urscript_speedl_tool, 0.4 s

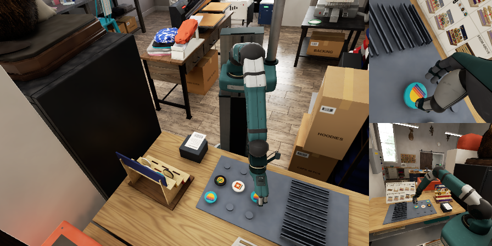R 207 900 477, 1 98 19, -5 19 -98, 46, tips 15 16 125, 24 77 126, 6 77 126. Base. Camera 1845, -9 68 73, 99 13 0

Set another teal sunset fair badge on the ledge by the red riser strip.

speedl(in_tool([0.001, -0.014, 0.067, 0.00, 0.00, 0.00]), a=5)
rq_move(134)
set_thumb([0.000, 0.000, 0.000])
set_index([0.000, 0.000, 0.000])
set_middle([0.000, 0.000, 0.000])
set_base([0.000, 0.000, 0.000])
